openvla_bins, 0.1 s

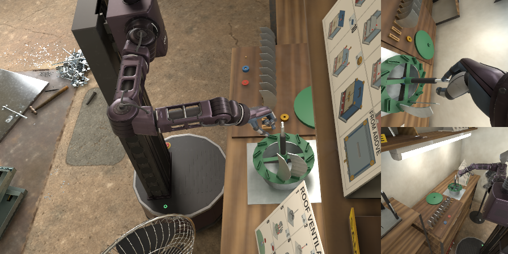R 238 9 1368, 59 70 41, 64 -71 30, 9, tips 13 24 104, 13 55 105, 6 37 63, -8 33 55, -18 33 50. Base. Camera 1356, -18 -61 -77

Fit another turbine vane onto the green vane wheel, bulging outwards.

127 120 134 127 124 123 26 128 128 128 128 128 128 128 128 128 128 128 128 128 128 128 128 128 128
